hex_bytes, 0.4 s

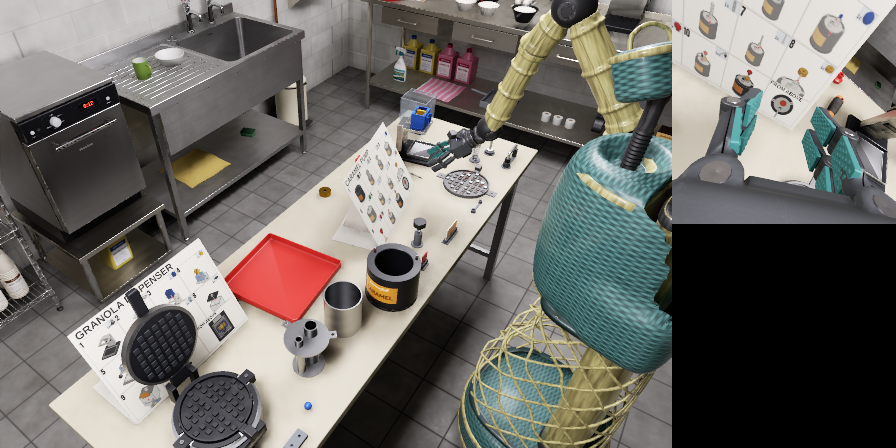R 354 1071 1593, -72 67 19, 15 -11 98, 60. Base. Camera 2077, -1 66 75, 100 1 0

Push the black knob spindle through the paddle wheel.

81925F89FA6D59C58B604800800800
